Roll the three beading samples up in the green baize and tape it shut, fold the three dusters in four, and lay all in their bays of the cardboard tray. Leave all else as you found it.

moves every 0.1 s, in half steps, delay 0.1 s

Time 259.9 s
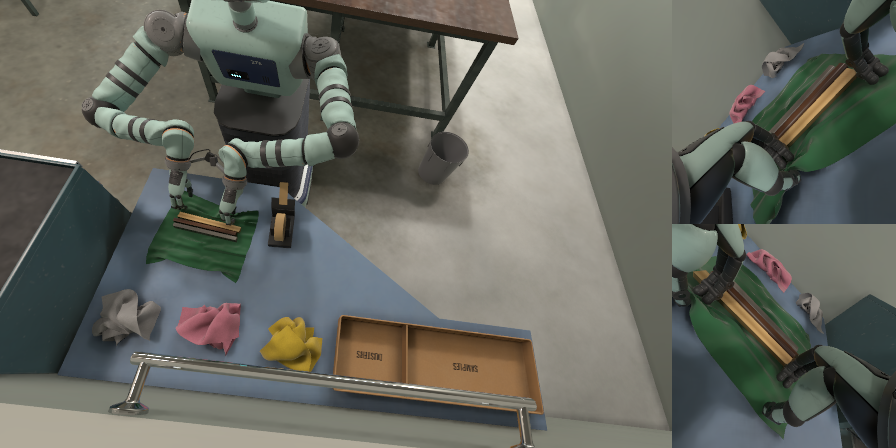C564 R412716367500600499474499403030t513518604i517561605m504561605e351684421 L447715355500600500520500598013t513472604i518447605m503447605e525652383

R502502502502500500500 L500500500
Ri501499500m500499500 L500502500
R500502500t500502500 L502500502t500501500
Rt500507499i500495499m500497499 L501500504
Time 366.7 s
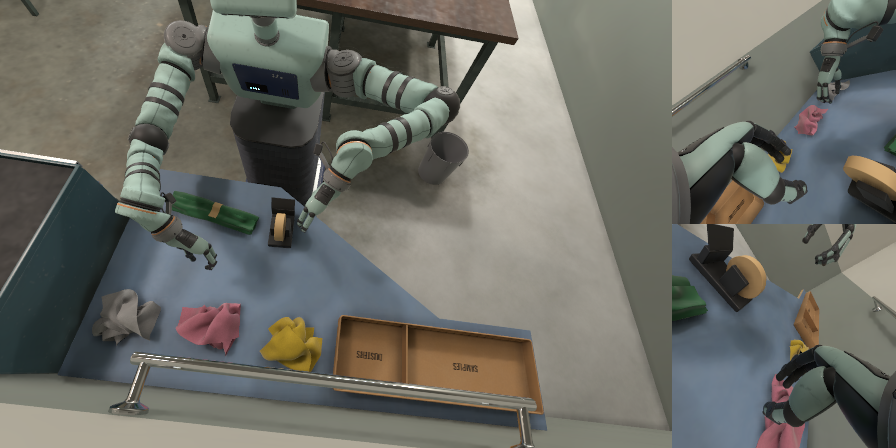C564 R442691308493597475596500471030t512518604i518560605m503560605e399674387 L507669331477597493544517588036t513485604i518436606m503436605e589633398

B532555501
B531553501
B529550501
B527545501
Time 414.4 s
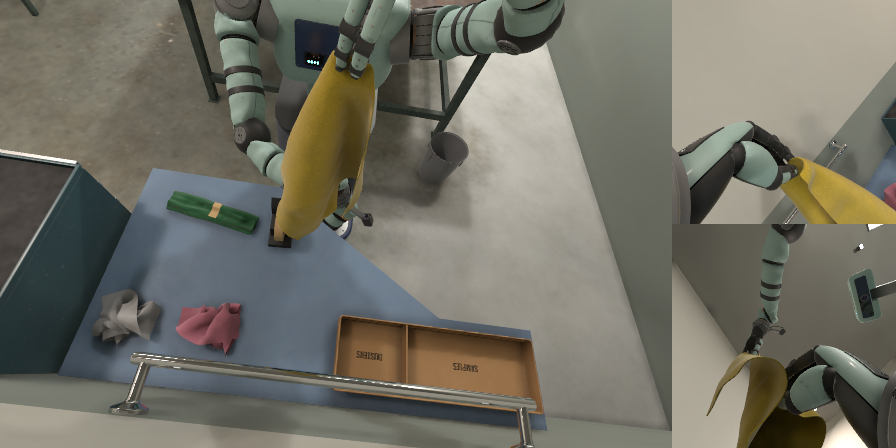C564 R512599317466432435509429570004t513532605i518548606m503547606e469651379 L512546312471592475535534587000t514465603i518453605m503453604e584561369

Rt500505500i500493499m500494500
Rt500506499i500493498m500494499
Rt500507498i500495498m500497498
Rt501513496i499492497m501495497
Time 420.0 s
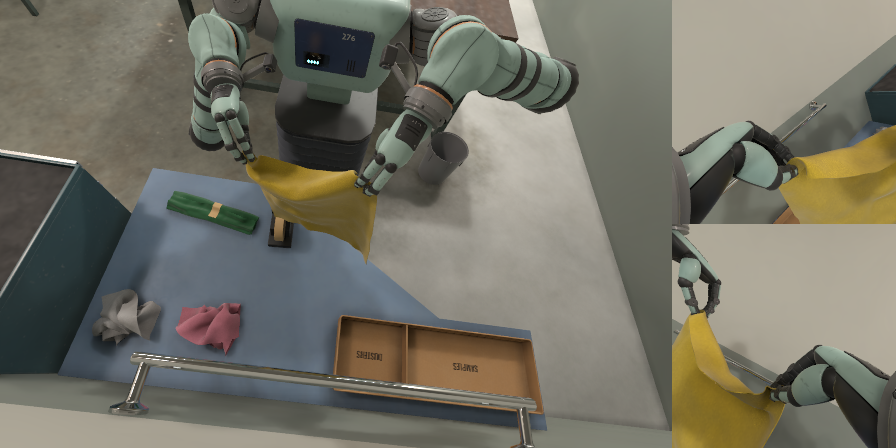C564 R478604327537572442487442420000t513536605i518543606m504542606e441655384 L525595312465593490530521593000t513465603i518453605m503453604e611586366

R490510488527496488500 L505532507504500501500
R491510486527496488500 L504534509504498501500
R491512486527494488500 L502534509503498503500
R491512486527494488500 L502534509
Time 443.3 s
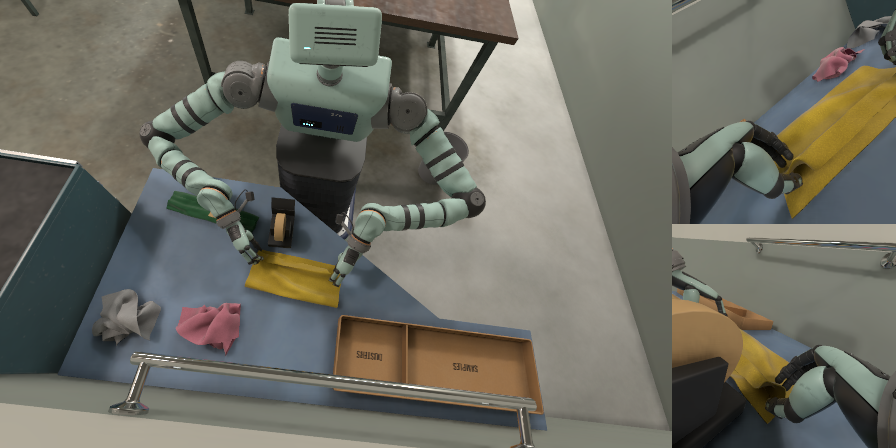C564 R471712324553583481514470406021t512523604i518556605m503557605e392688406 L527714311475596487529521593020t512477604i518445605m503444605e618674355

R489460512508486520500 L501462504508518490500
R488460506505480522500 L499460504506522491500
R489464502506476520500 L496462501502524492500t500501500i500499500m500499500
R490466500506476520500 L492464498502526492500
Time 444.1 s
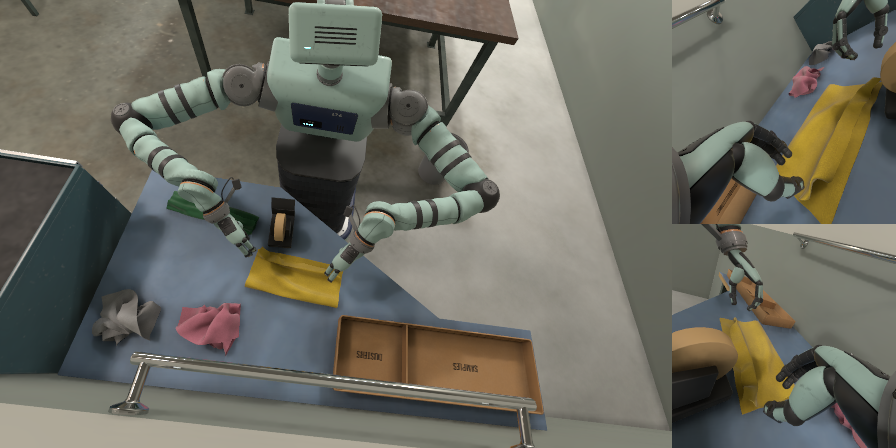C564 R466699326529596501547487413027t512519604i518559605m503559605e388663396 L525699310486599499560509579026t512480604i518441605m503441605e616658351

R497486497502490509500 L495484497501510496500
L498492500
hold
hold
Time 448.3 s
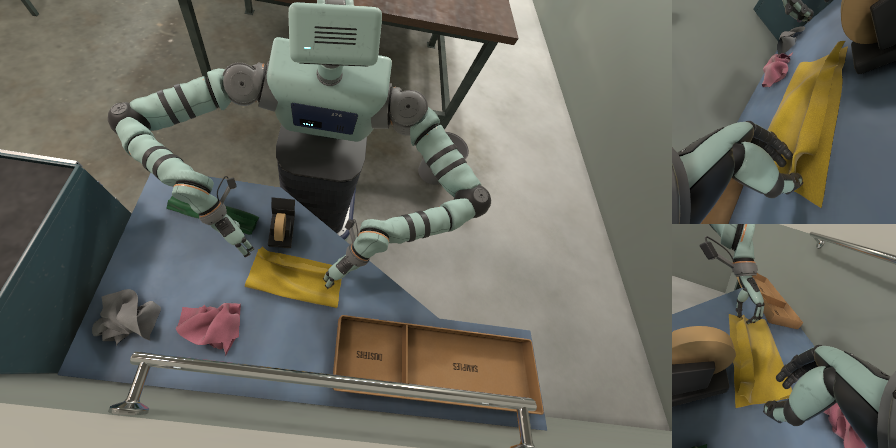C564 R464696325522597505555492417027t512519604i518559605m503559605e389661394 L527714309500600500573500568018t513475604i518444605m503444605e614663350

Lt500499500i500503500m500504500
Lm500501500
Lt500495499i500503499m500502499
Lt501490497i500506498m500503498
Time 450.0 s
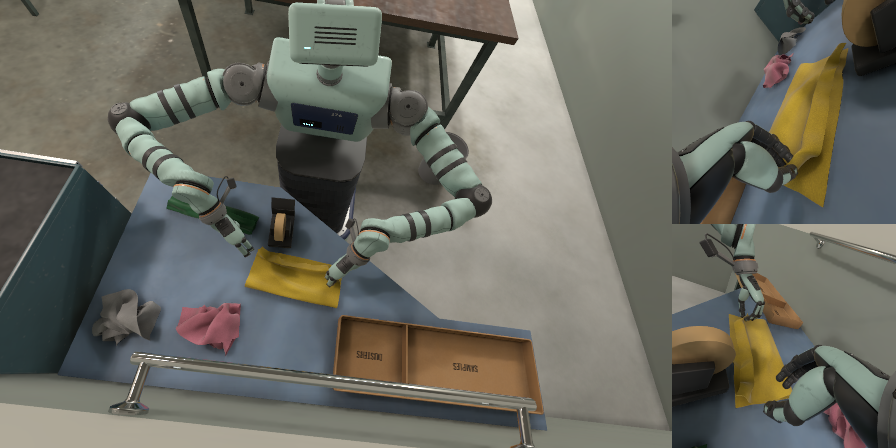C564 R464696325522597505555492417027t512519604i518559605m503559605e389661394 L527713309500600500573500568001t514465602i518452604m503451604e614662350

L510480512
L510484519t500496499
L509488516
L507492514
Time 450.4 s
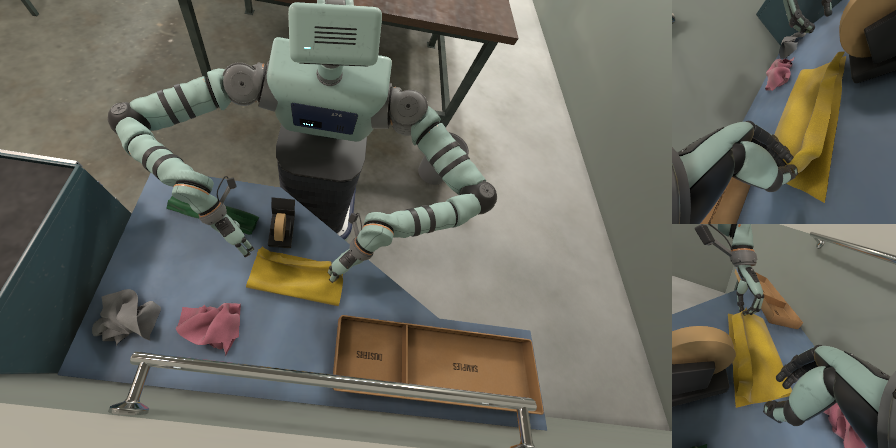C564 R464696325522597505555492417027t512519604i518559605m503559605e389661394 L529709312500600500573500568001t513465603i517452604m503451604e616660351

Lm500502500
hold
Lt500495498
Li500505498m500503499
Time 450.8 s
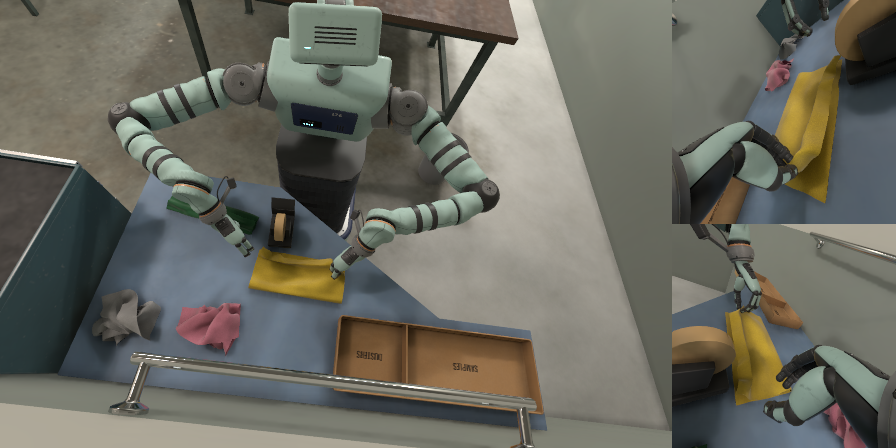C564 R464696325522597505555492417027t512519604i518559605m503559605e389661394 L530708313500600500573500568000t513465603i517452604m503452605e617659352

hold
L500496500505500495500
L498496498511500488500i500505499
L495496497514500483500
L495494497519500480500
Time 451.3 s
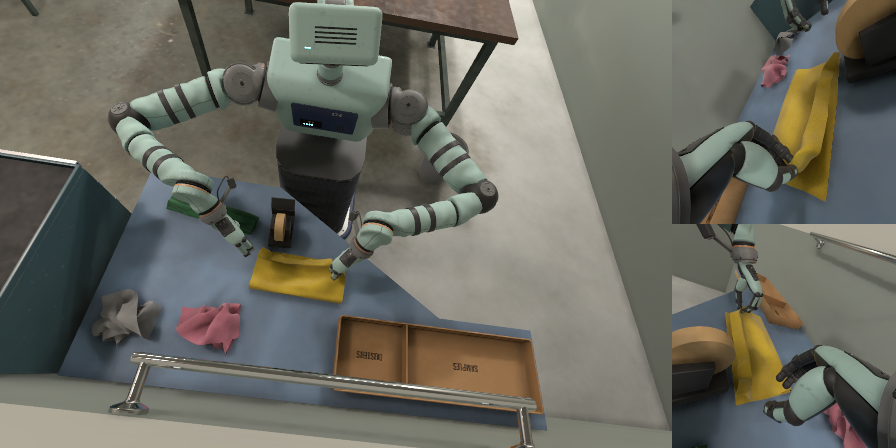C564 R464696325522597505555492417027t512519604i518559605m503559605e389661394 L529708313506600506573492568000t513465603i518453605m503452605e615658350

L495494495521500478500t500494498
L495494495521500478500
L495494495519500478500
L495494495519500478500
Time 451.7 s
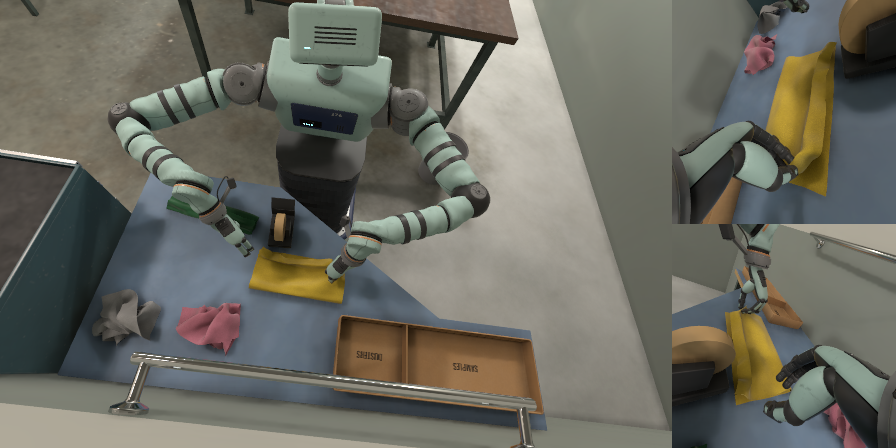C564 R464696325522597505555492417027t512519604i518559605m503559605e389661393 L529708312522595522570469565000t513466603i518453605m503453605e606653345

L497494495521500478500
L497494495521500478500
L495496495519500478500
L495496495520500476500
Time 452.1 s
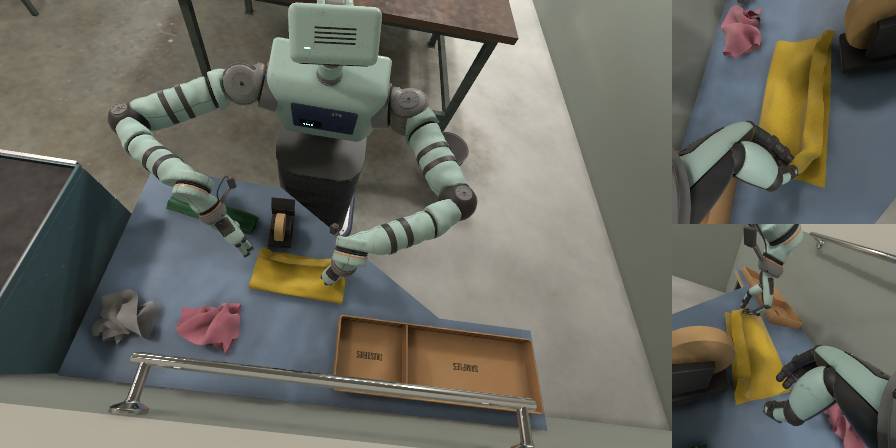C564 R464696325522597505555492417027t512519604i518559605m503559605e389661394 L528707311538585536563447558000t513466603i518453605m503453605e595650340

L497496495520500476500
L497496497519500480500
L498496498514500483500
L498496500509500488500
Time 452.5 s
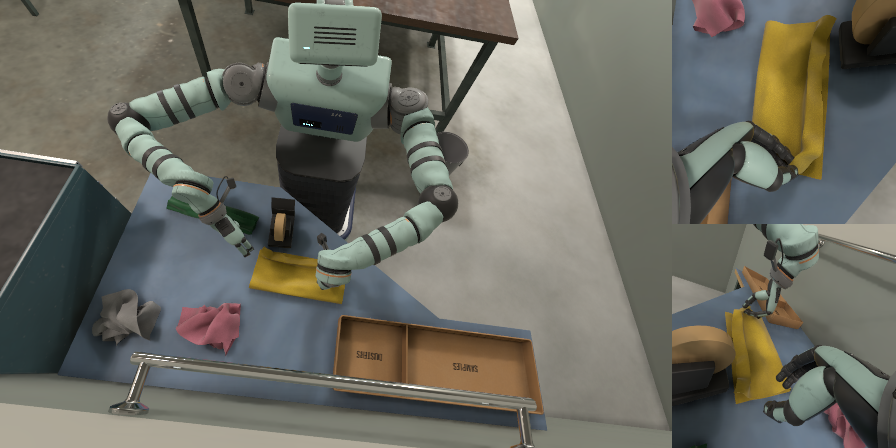C564 R464696325522597505555492417027t512519604i518559605m503559605e389661394 L527706310551571549552429548000t513466603i518453605m503453605e581648337

L500498502505500495500
hold
hold
hold
hold
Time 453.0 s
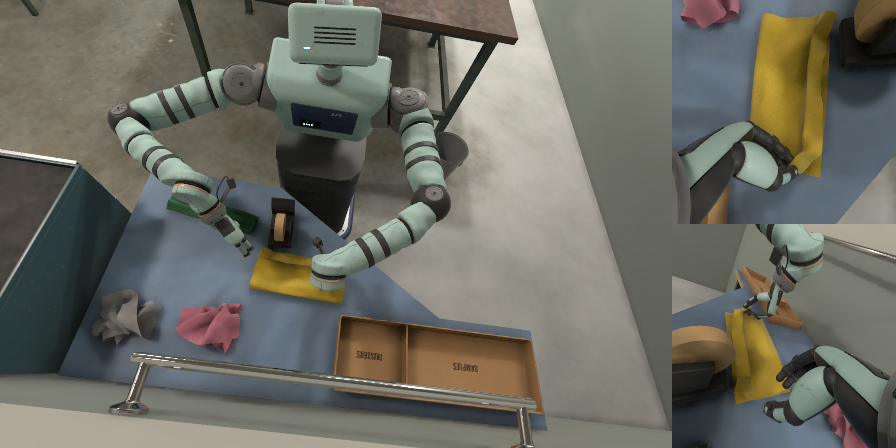C564 R464696325522597505555492417027t512519604i518559605m503559605e389661394 L527706310554567551549426546000t513466603i518453605m503453605e577648337

L503496503
hold
L503496503t500496499i500503499m501501500
L505496505t500503501i500498500m501498500
L505494505t499507501i500495500m500496500
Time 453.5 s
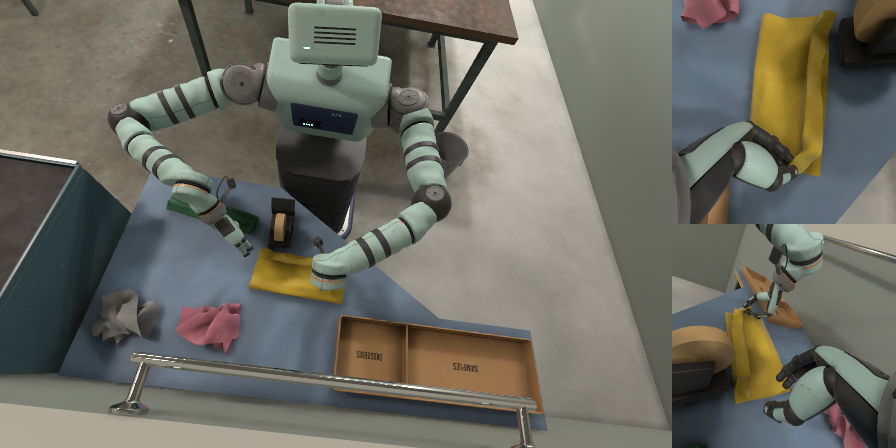C564 R464696325522597505555492417027t512519604i518559605m503559605e389661394 L528706310554567551549426546000t513466603i518453605m503452605e577647337

L505494503t499507501m500496500
L507496504t499508501i500494501m500495501
L507496506t500504501i500497501
Lt500504500i500496500m500496500
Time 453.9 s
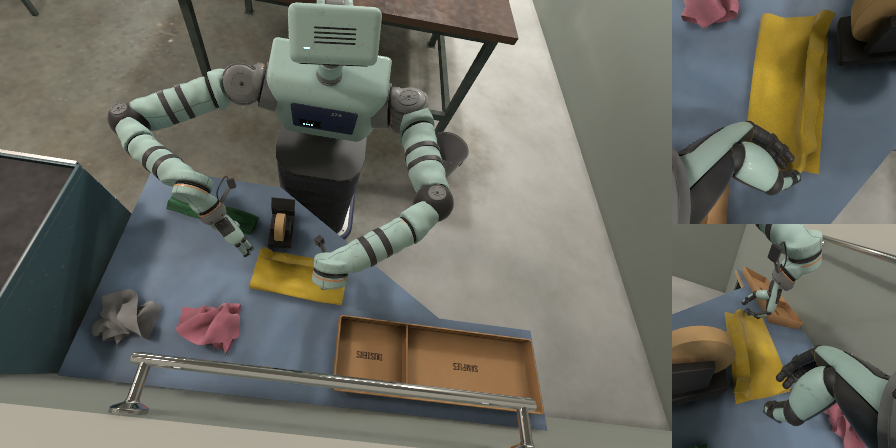C564 R464696325522597505555492417027t512519604i518559605m503559605e389661394 L528706310554567551549426546012t513473604i518448605m504448605e578647337

Li500498500m500498500
L502496502
hold
hold
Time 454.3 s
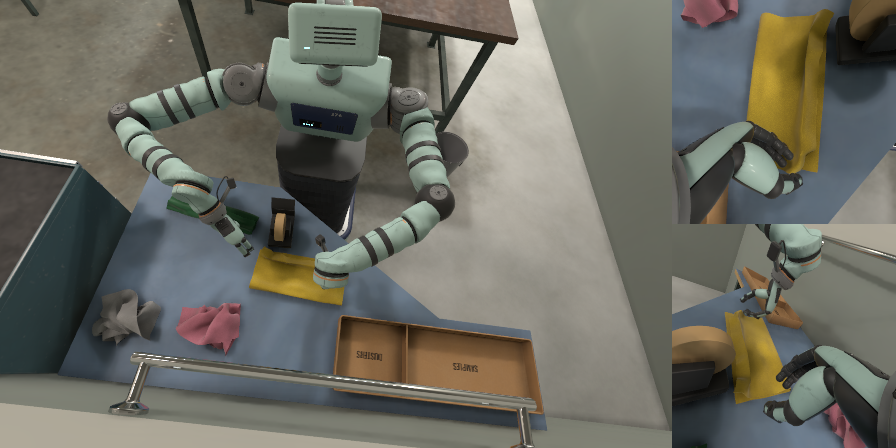C564 R464696325522597505555492417027t512519604i518559605m503559605e389661394 L529705310554567551549426546019t512477604i518444605m504445605e579647337

R511496498 L506492501497496505500t500501500i500499500m500499500
R522496495500502500500t501501500i500498500m500498500 L511486498495490511500t500502500i500498500m500498500
R532496493500504498500t501504500i500499500m500499500 L515484497494486517500
R537498490500504498500t500502500m500498500 L515482495493482523500t500503500i500498500m500498500
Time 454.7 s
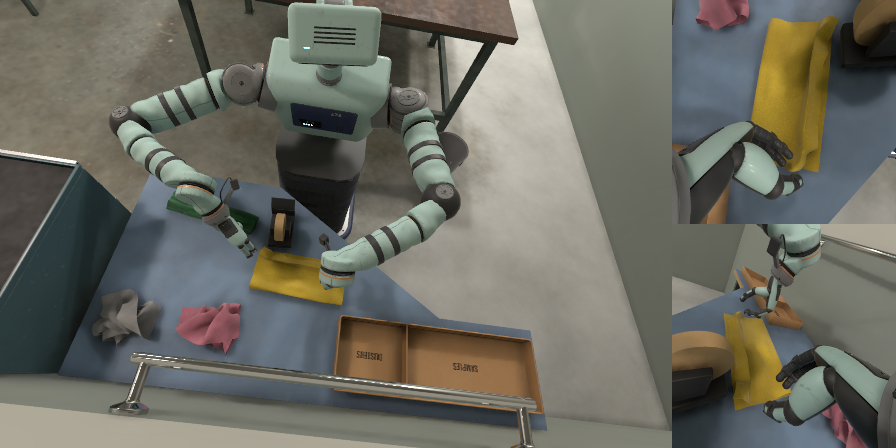C564 R467696324522597505554492416026t512520604i518558605m503559605e390662392 L530704310547571552551430550022t512478604i518443605m504443605e582646338

R539498488500504498500t500502500i500499500 L515482495492480525500m500498500
R538496488500504498500t500506498i500496499m500497499 L517482496490480525500t500503500i500498500m500498500
R538496488500504498500t500499500i500499500m500499500 L517484496490480525500m500498500
R537496490500504498500t500503500i500499500m500499500 L515486497492480525500t500502500i500497500m500498500
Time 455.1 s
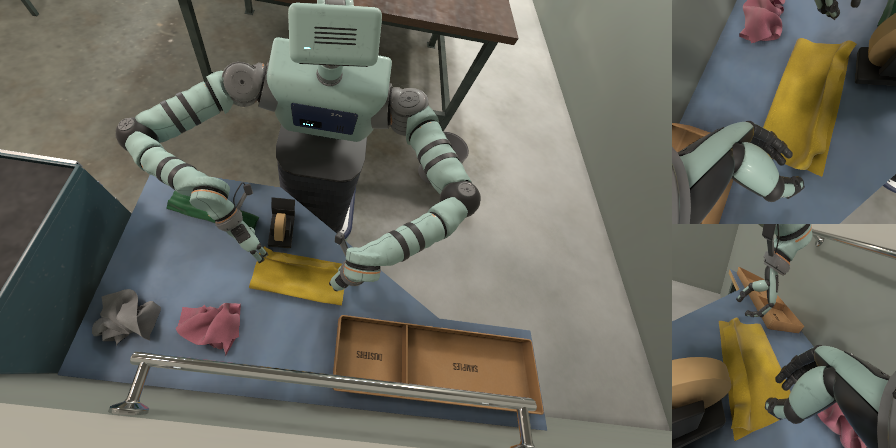C564 R475696321524597505551492414019t513525604i518556605m503556605e394664385 L532701308525582552554444563027t512480604i518441605m504441605e595646340

R535496489t500499501m500499501 L515488497493480523500i500498500m500498500
R533498489500502498500i500501500m500499500 L515490495493480523500t501502500i500498500m500498500
R534496487501504496500t500504499i500497500m500498499 L515492495492478525500m500498500
R531496489500504498500t500503500m500496499 L515494497492480525500t500503500i500498500m500498500
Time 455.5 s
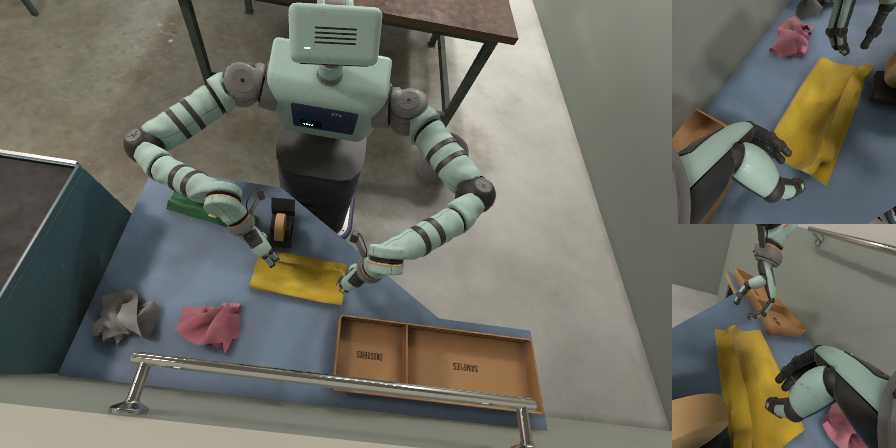C564 R483696318526597505549492413019t513524604i518556605m503555605e399666378 L535699307501587549553458574031t513482604i518439605m504439605e606648345

R531498489500504500500m500497500 L515496497490482525500
R531498489500504500500t500499500i500501500m500501500 L515498497490482526500t500503500i500498500m500498500
R529500488500504500500t500505499i500497500m500499500 L515500499490484526500
R529504490500504500500t500502500m500498500 L515502499490484526500t500502500i500498500m500498500
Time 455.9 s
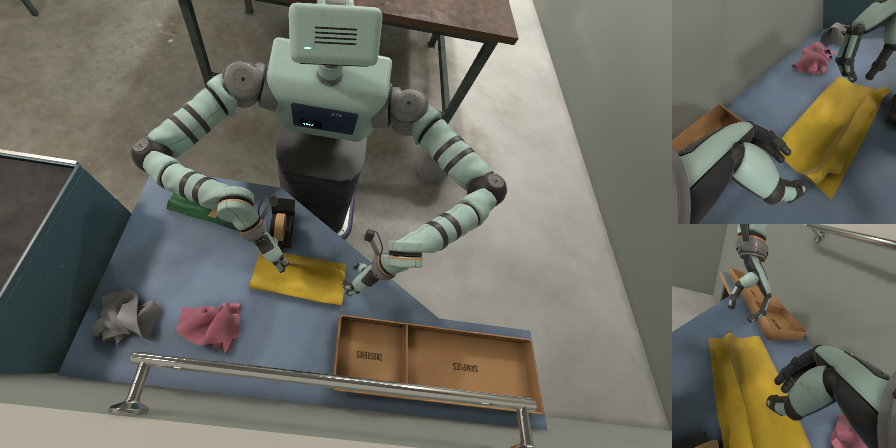C564 R490696315526596505546492412015t513527604i518554605m503553605e405667373 L537699306477589541548474584036t513485604i518437606m504436605e617651351

R527506490500504500500i500499500m500499500 L515502497490484526500
R527506488500504500500t500499501i500500501m500499501 L517504498490484526500t500502500i500498500m500498500
R527510488502504500500i500500501m500500501 L516506500488484526500
R527512490t500505499i500496499m500498500 L515506499488484526500t500502500i500498500m500498500
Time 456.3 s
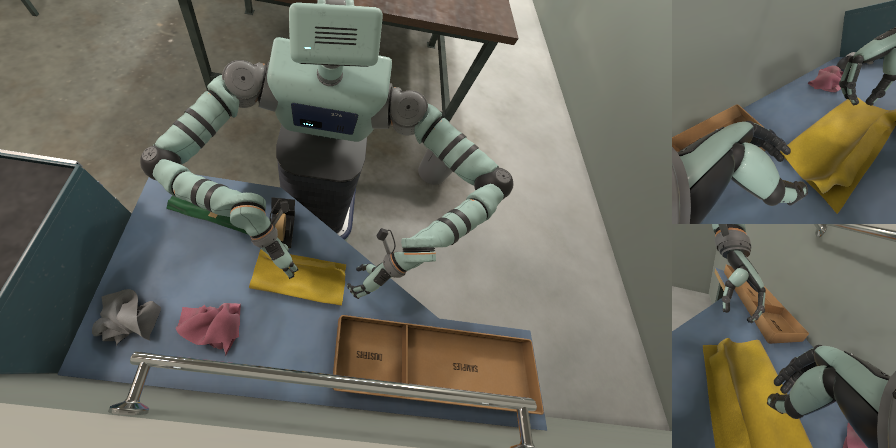C564 R497699312526596505544493410011t513528604i518552606m504552605e411669368 L540700304455585530541490591040t513487604i518435605m503434605e626655359

R525512489500504500500t500501500i500498500m500499500 L511506498490484526500
R523512489t500505499i500496499m500498499 L511508498490484526500t500502500i500498500m500498500
R525514489500504500500t500500501i500499500m500498500 L509510498488484526500
R525514489500504500500t500502499i500498499 L507512497488484526500t500502500i500498500m500498500
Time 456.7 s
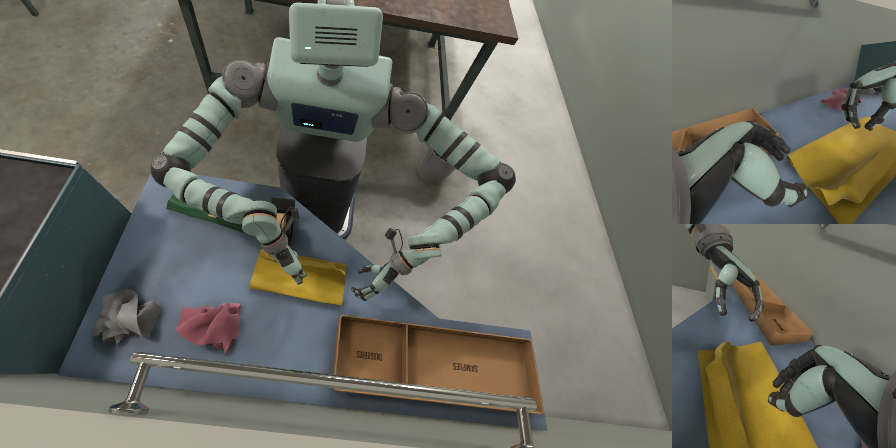C564 R502702309526596506542494409005t513532604i518549605m504550605e416671365 L542702303436575516530505595044t512489604i518433605m503432605e632659366

R523516487502504502500t501506498i500496499m500497499 L502514498488486526500
R523518487503502503500t500503500i500497500m500496500 L498520498486490528500t500502500i500498500m500498500
R523520489504500501500i500498501m500495500 L495528495482492527500
R521522490504500501500t499500501i500498501 L493536494482492525500t500502500i500498500
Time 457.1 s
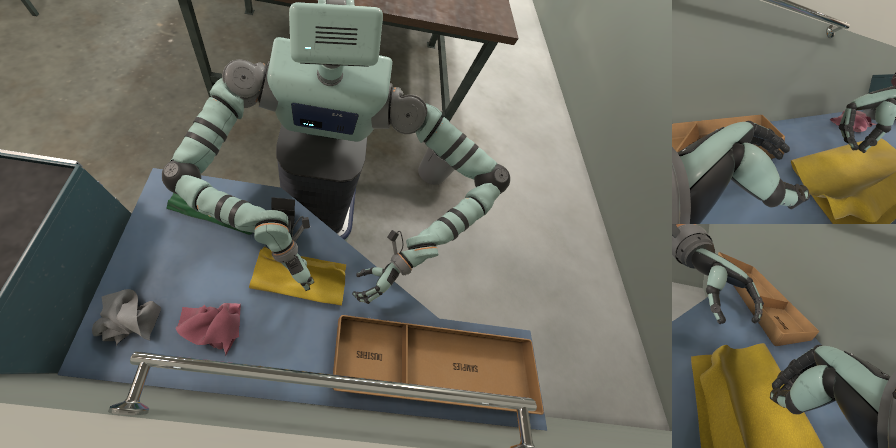C564 R508707305525597508540497408000t513535604i518546605m504546605e423673361 L542706301421562502518520596047t512491604i518431605m503430605e635666370

R516520491503500503500t500502500i500496500m500496500 L493532494485494519500
R512512494t500503499i500497499m500499499 L495522497489496514500
R504504499500500500500t501508498i500495498m500497499 L496510501
Rm500498499
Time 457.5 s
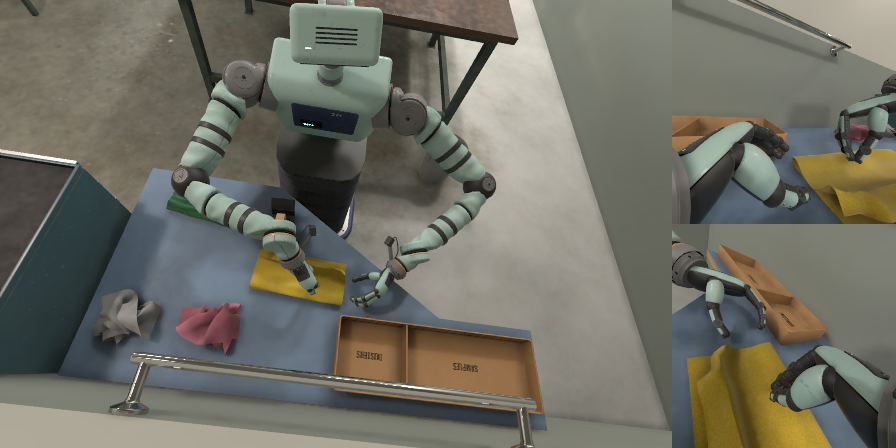C564 R512711303523597510540500408000t513535604i518544605m504543605e428675360 L541713299414550494512531594050t512492604i518429605m503430605e633679373

Rt500503499i500498499m500499500
Rt500503499
Ri499497499
hold
L495496503
R498496502
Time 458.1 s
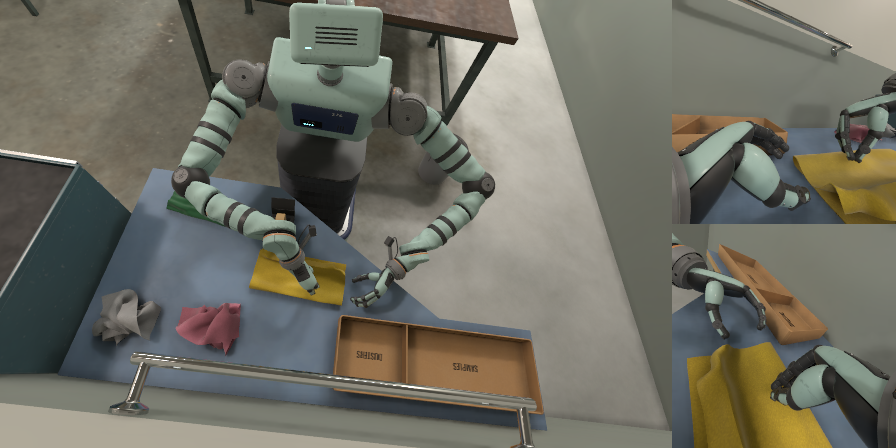C564 R512711303523597510540500408000t512536604i518544605m503542605e428675360 L541713299414550494511531594050t512492604i518429605m503430605e632680373

L495494505
R497496503
L497496503
hold
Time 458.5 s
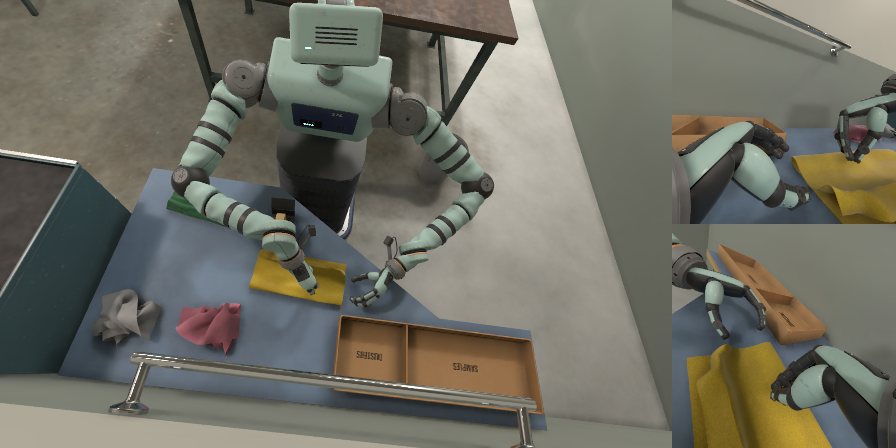C564 R511711303523597510540500408000t512536604i517544605m503542605e428675360 L541713299414550494511531594050t512492604i518429605m503430605e632681374

R500502502
R500508502
R498512502
R498510502
R499506504
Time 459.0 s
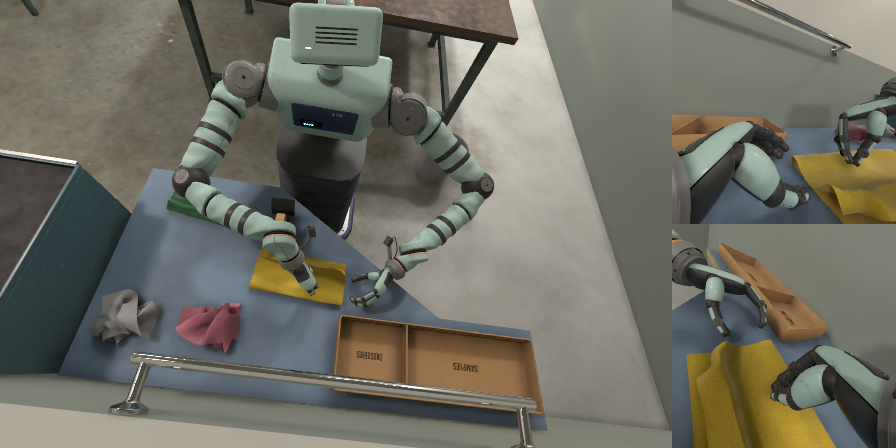C564 R511713303523597510540500408000t512536604i517544605m503542605e428676360 L541713299414550494511531594050t512492604i518429605m503430605e632681374

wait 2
Rt501508497i500494498m500498499
Rt502513495i499491496m500496498
R498498502
hold
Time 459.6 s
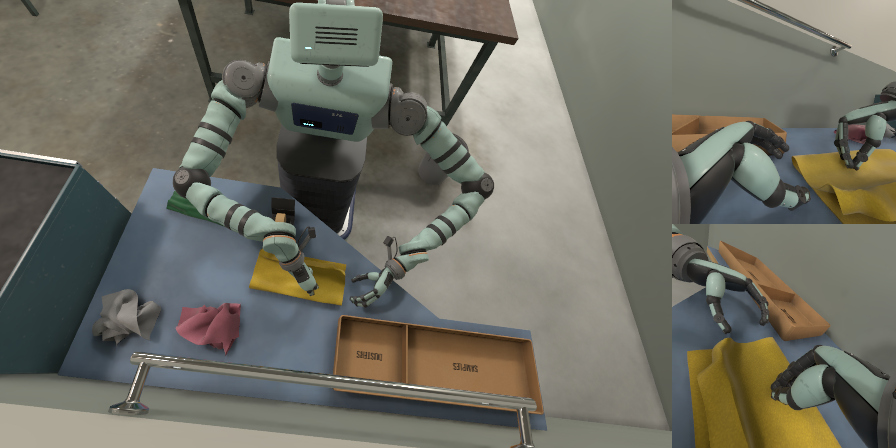C564 R511715303523597510540500408000t512538604i517543605m503542605e428677360 L541713299414550494511531594050t512492604i518429605m503430605e632681374

R500500502
R500500502
R500500502
R500500502
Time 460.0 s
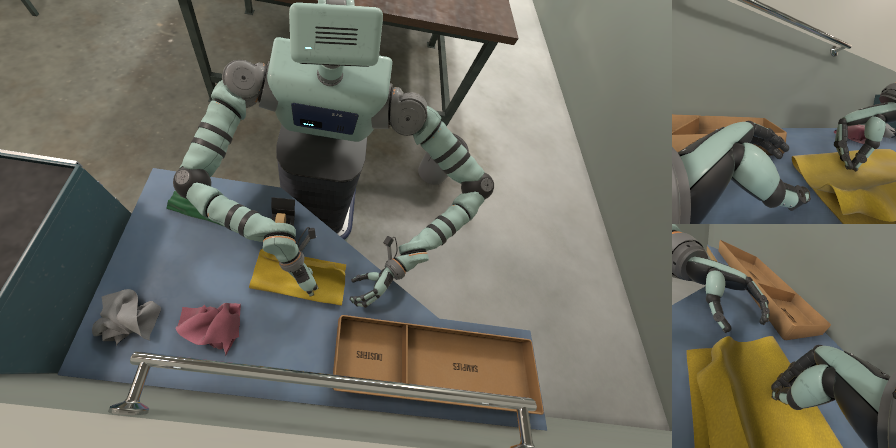C564 R511715303523597510540500408000t512538604i517544605m503541604e429677360 L541713299414550494511531594050t512492604i518429605m503430605e632681374

R499502504
hold
R498500502
hold
hold
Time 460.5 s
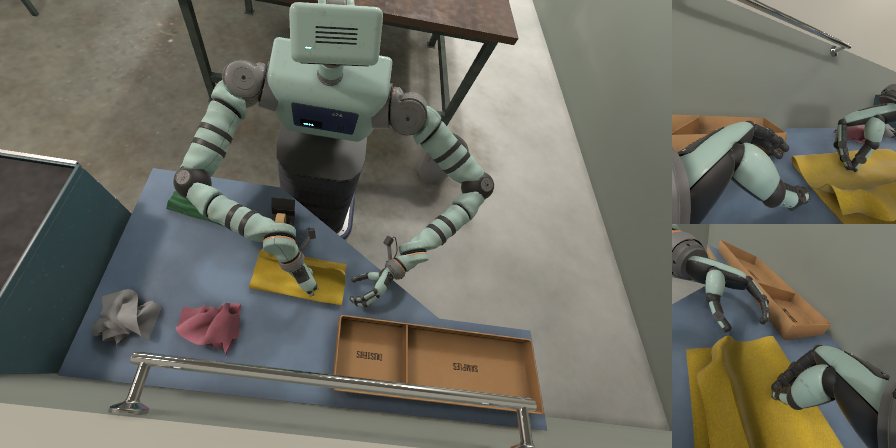C564 R511715303523597510540500408000t512538604i517544605m503540604e429678360 L541713299414550494511531594050t512492604i518429605m503430605e632681374

hold
L492498507
L486498509
L481500510
L479500512
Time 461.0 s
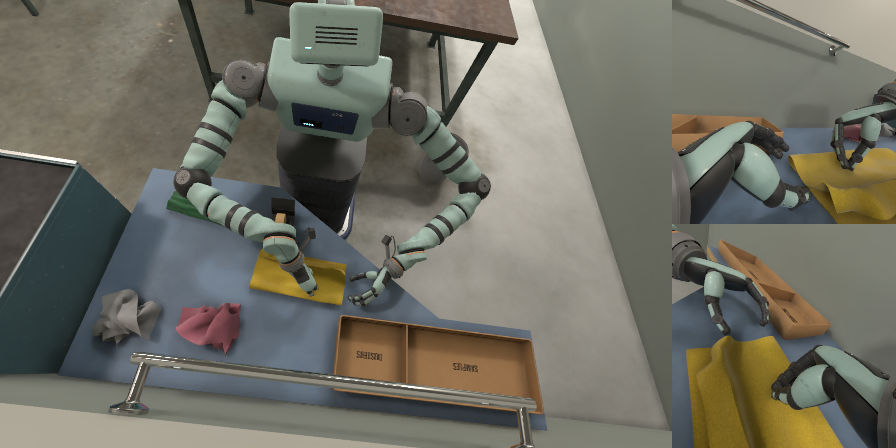C564 R511715303523597510540500408000t512538604i517544605m503540604e429678360 L539713300414550494511531594050t512492604i518429605m503430605e632684375

L475498511
L474498508
L474498508
L475496509
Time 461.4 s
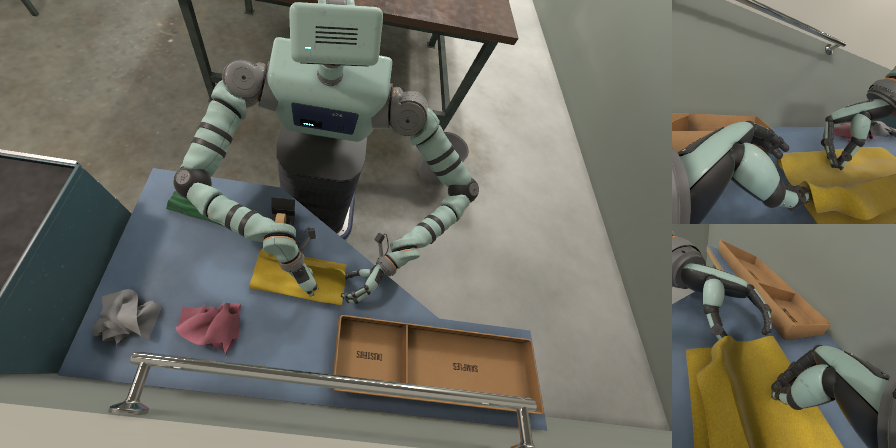C564 R511715303523597510540500408000t512538604i517544605m503540604e429678360 L534713302414550494511531594050t512492604i518429605m503430605e628693377

L483496511
L492496517
L497496524
L500496527
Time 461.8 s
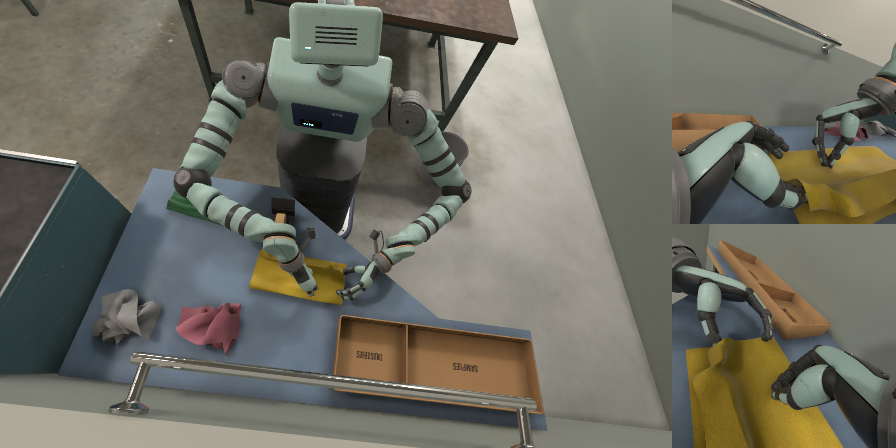C564 R511715303524597510540500408000t512538604i517544605m503540604e429678360 L532713305414551494511531594050t512492604i518429605m503430605e625698380

L502496527
L505494526
L507496524
L509496523500500498500
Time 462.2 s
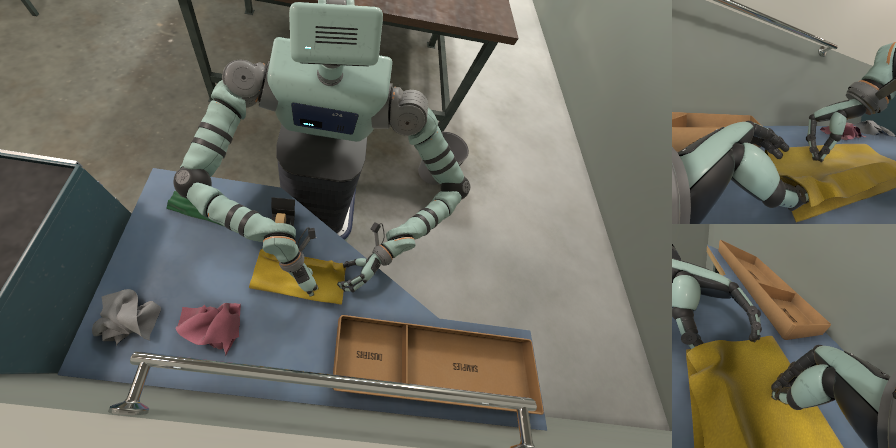C564 R511715303524597510540500408000t512538604i517544605m503540604e429678360 L533713310414551494511531594050t512492604i518429605m503430605e626701385

L512494519499498496500
L513490515499498494500
L511492513499498494500
L508494508
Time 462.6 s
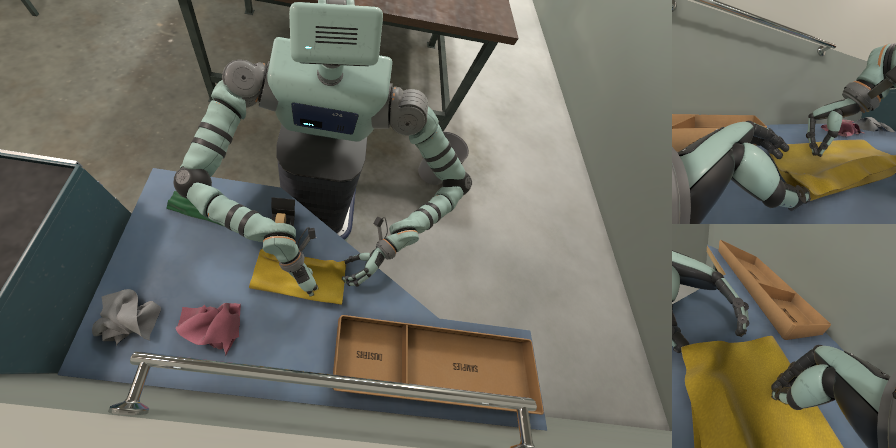C564 R511715303524597510540500408000t512538604i517544605m503540604e429678360 L536712314416554492511531594050t512492604i518429605m503430605e629701389

L503496505
L500496502
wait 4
L500498502
hold
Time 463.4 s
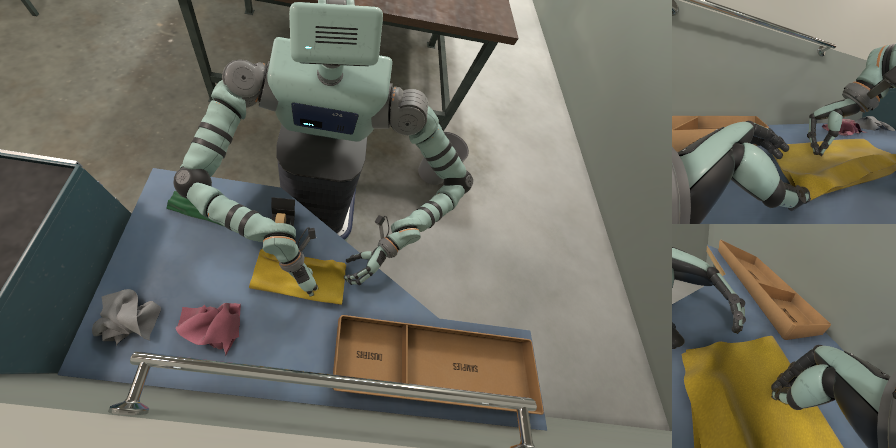C564 R511715303524597510540500408000t512538604i517544605m503540604e429678360 L537712314416554492511531594050t512492604i518429605m503430605e630700390

hold
R497494505500498500500t502508497i500493498m501499500 L497488495499506494500i500501500
R496486507500494502500m500499500 L496480489500514490500t500499500i499500500
R496476509499490504500t501505498i500495498m500501500 L493472484502518484500i500501500m500501500
R493470511497486503500t501500500i500499499m500502500 L492466480500522480500t500498500i500502500m500502500
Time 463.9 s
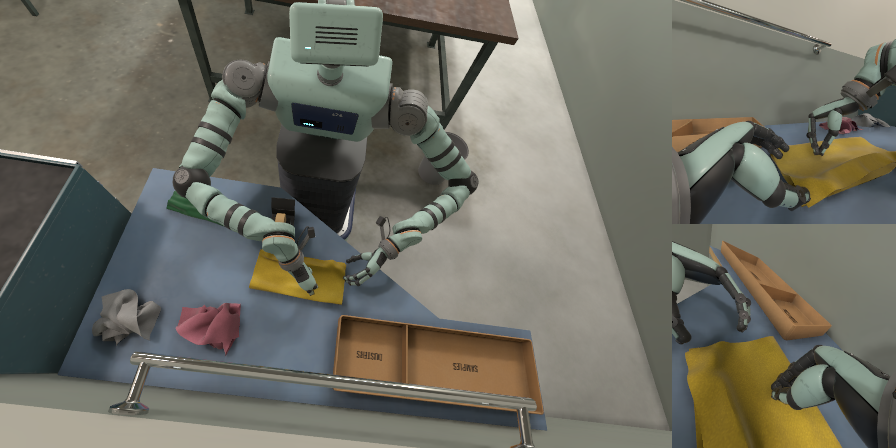C564 R511714304523597510542500409000t512538604i517544606m504541605e428677360 L537710313418557496517531594050t512492604i518430605m503430605e632694385

R493470511497486503500t501492501i500505500m500507501 L495464478500524480500t501495500
R493470511497486503500t501495501i500502500m500504501 L497466477500522480500t500498500m500502500e494400437
R495474511499486504500t500492500i500506500m500507500 L495470478499522479500t500497500i500502500e482442451
R493478511499486504500t500497500i500502500m500502500 L490472481499524479500t500499500i500502500m500502500
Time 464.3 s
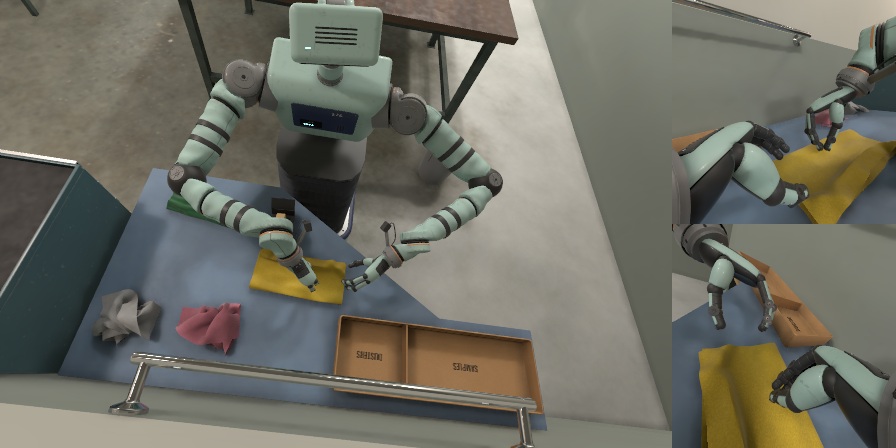C564 R510708306518598511551500414001t513533605i517547605m503547605e426673360 L536704308428569509537526589044t513489604i518431605m503432605e633671370

R493482511497486503500t500495500i500505500m500505500 L489478485500526480500t500496500i500503500
R495488511497486503500t500498500i500502500m500502500 L489484487500524480500t500500501i500501500
R495492511497484503500t500496500i500504500m500504500 L486488489496524483500t500501500
R493494513495480503500t500498500i500502500m500502500 L486492489491526486500t500501500
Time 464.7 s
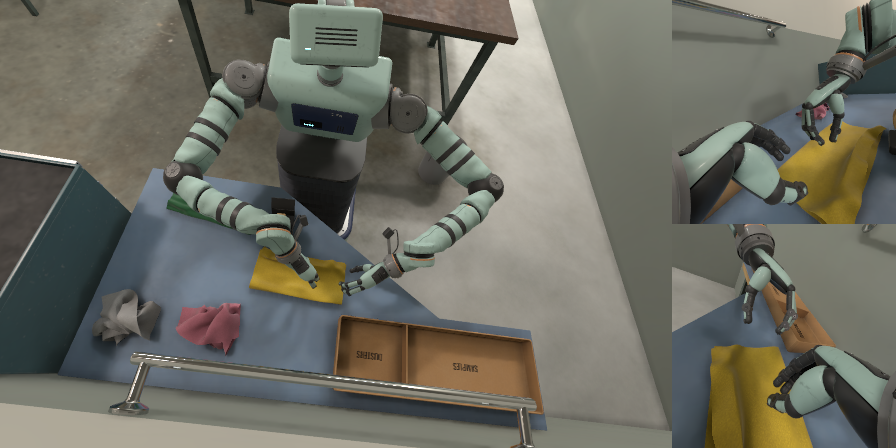C564 R509705308514598511560500420011t513528604i517551605m503551605e425671360 L535701304443579521557519580040t513486604i518434606m503433606e628667362

R493498513495478503500t500497500i500503500m500503500 L486496491489526487500
R493498511495480503500 L483496492486526489500t500499500i500501500m500501500
R493496511495480503500t500497500i500503500m500503500 L479496491486526489500
R495496513495478503500 L475498492488526489500
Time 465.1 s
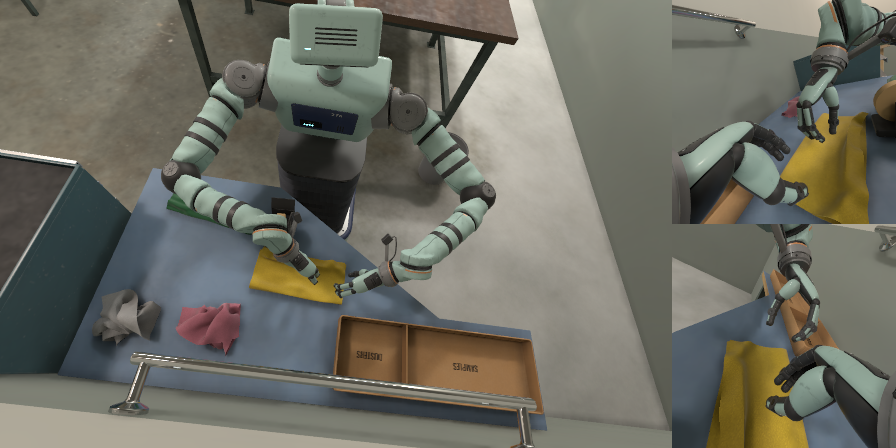C564 R507705310510599509572499431016t512525604i517554605m503554605e424671360 L532700302456586525574519565041t513487605i518434606m503434606e621669357

R495498513495478503500t500497500i500503500m500502500 L471498493488526489500
R493498513495478503500m500502500 L471496493486526489500
R493496513493478503500t500497500i500502500m500502500 L468498495486526489500
R495496513493480503500i500502500m500502500 L464498496486526489500t500499500i500501500m500501500
